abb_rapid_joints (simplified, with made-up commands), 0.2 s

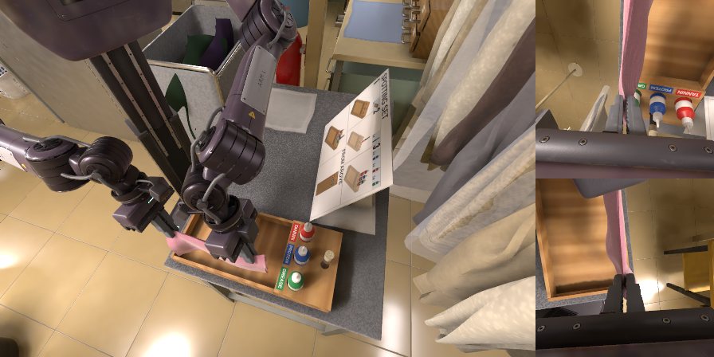R joints -20 24 -16 123 -31 -76 28, 371 -162 186, 34 0 -94, 47 -87 17, 4. L joints 53 1 -71 62 -64 -55 -24, 540 -65 187, 34 0 -94, -47 87 -17, 4. Torso joints 945. Base. Camera 699 -119 701, -45 34 -83, 67 74 -6
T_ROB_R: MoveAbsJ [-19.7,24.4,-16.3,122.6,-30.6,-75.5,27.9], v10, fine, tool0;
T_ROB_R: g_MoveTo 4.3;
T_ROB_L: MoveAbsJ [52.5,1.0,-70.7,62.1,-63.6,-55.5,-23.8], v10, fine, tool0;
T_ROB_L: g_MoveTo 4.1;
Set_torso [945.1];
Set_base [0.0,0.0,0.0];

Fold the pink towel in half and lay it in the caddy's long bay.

T_ROB_R: MoveAbsJ [-17.6,24.7,-16.5,120.9,-30.5,-77.9,27.6], v80, fine, tool0;
T_ROB_R: g_MoveTo 0.0;
T_ROB_L: MoveAbsJ [53.2,-0.2,-70.8,58.8,-59.8,-51.6,-27.1], v80, fine, tool0;
T_ROB_L: g_MoveTo 0.0;
Set_base [-0.1,0.2,0.0];
